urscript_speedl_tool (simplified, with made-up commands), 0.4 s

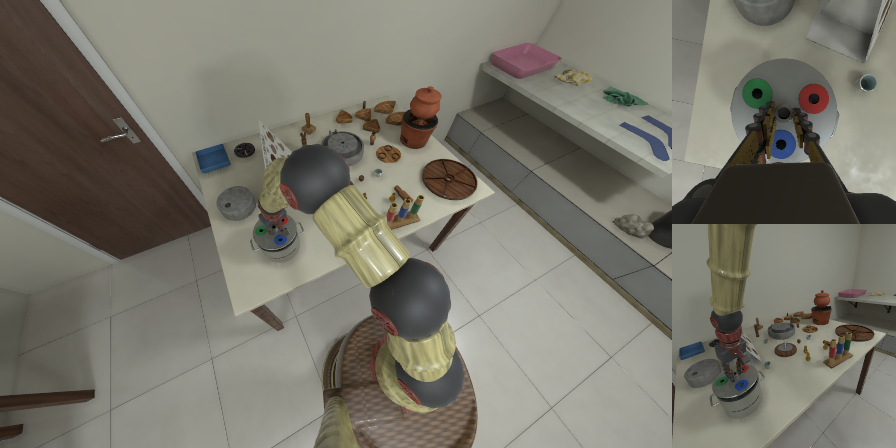R -261 864 528, -21 94 25, 76 0 65, 27. Camera 1825, 0 85 53, 100 0 0

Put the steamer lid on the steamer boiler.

speedl(in_tool([-0.006, 0.000, 0.013, 0.00, 0.00, 0.00]), a=5)
rq_move(253)
